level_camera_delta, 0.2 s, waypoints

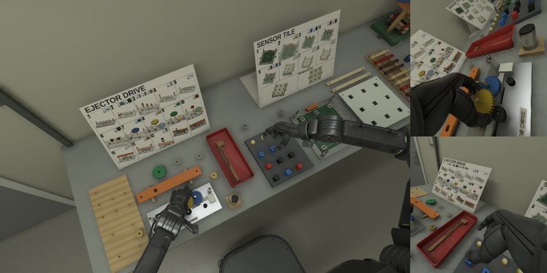R 236 778 328, -40 86 -30, -61 -1 79, 31, tips 13 10 105, 12 70 105, 5 37 62, -8 34 55, -18 33 50. L -72 898 137, 0 100 0, -22 0 -97, 46, tips 13 -10 104, 20 -69 105, 6 -69 105, -9 -35 48, -18 -34 43. Base. Camera 940, 0 91 41, 100 0 0

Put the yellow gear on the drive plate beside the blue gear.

R500500500500500500501t500500500i500500500m500500499r500500500l500500500 L500501500500500500485t500494500i500503500m500503500r500499500l500499500 B500500500
